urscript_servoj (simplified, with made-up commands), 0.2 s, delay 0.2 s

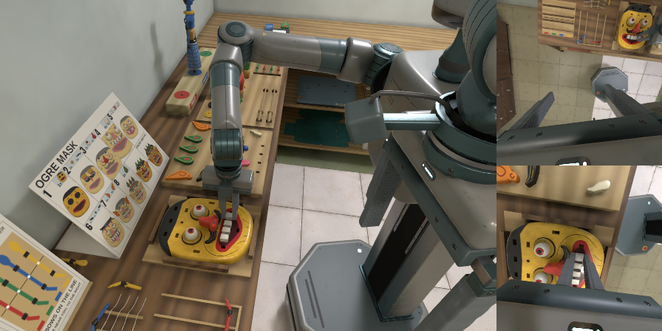R joints 98 15 -110 104 -87 71 13, 539 -1 40, 0 0 -100, -97 26 0, 21. L joints 6 130 20 107 137 -99 27, 376 436 468, 0 0 -100, 0 -100 0, 128. Torso joints 670. Base. Camera 564 604 795, -9 -73 -68, -99 11 2
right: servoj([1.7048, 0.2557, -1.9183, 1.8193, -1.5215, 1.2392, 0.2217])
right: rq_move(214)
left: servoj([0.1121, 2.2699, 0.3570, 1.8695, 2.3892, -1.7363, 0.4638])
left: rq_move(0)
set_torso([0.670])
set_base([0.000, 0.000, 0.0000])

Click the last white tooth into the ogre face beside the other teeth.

right: servoj([1.6978, 0.2552, -1.9226, 1.8163, -1.5292, 1.2355, 0.2214])
right: rq_move(184)
